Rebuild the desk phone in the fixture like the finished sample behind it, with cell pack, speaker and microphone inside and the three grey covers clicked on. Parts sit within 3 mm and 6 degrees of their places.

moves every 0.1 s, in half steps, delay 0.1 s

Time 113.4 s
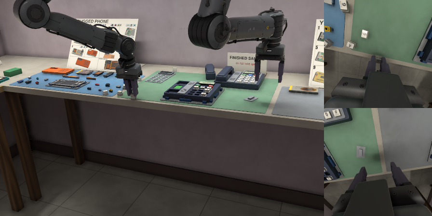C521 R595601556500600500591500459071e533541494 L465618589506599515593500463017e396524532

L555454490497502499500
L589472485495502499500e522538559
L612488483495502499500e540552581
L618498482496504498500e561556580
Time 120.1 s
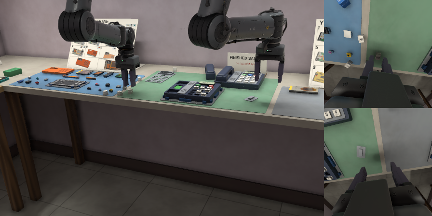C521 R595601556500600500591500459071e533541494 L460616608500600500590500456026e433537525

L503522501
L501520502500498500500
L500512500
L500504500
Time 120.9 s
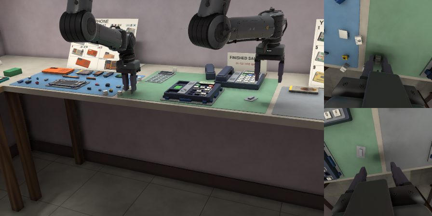C521 R595601556500600500591500459071e533541494 L460621608500600500591500458026e433538526

hold
hold
hold
hold
L500500500500500500506
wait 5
L502490499
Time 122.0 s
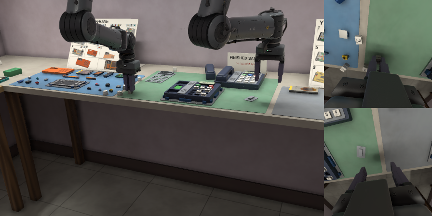C521 R595601556500600500591500459071e533541494 L460621608500600500591500458013e433538526

L508478498500496500500
L527458491499482498500
L555440483497468499500
L587442473496450498500
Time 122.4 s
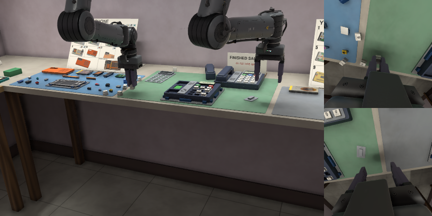C521 R595601555500600500591500459071e533541494 L467612606500600500596500471013e430537526

L607458465496434498500
L620478459495428496500
L622494458497426495500
L624500457499426494500
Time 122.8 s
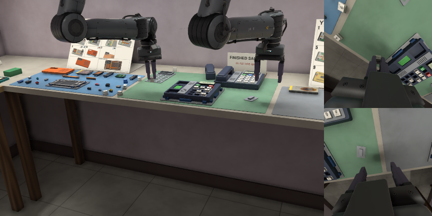C521 R595601556500600500591500459071e533541494 L488606599503600498599497517013e423539536

L623500455499426494500
L622500458499426494500
L622500458499428494500
L614506461500432493500
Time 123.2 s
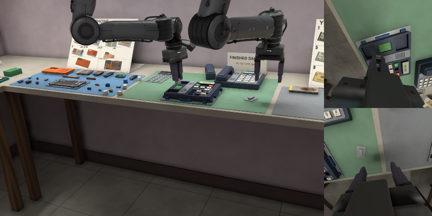C521 R595601556500600500591500459071e533541493 L519607588508600501569494573013e437545553

L598514466501440495500
L565520476500460496500
L533522489501480497500
L510518496502492499500
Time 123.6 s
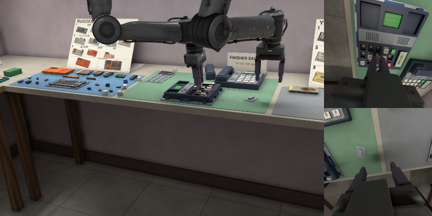C521 R596601555500600500591500459071e533541493 L534610583510599504543492590013e451545551

L502512499
hold
L500502500
hold
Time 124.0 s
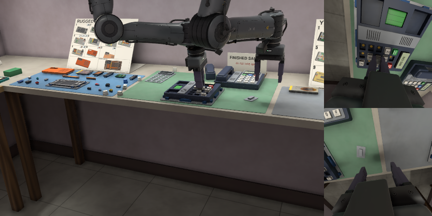C521 R595601556500600500591500459071e533541494 L535612583510599505541491591013e454544547

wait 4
L500504500
L500506500
L499506498498500501500
L497506499498500504500
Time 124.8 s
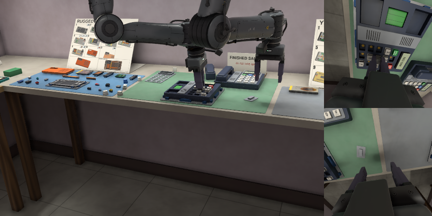C521 R595601556500600500591500459071e533541494 L535613583510599505541491591013e454544546

L500506500495500510500
L503504501492500517500
L503502501494500513500
L501500502
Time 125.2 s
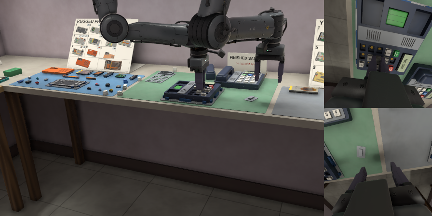C521 R595601556500600500591500459071e533541494 L535614583501600501541499591013e458544552

hold
L500500500500500500500
hold
L500500500500500500510
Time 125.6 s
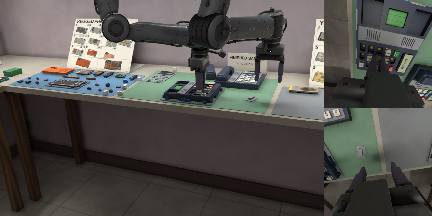C521 R595601556500600500591500459071e533541494 L535614583500600500541500591013e459544554

L500500500500500500506
hold
hold
hold
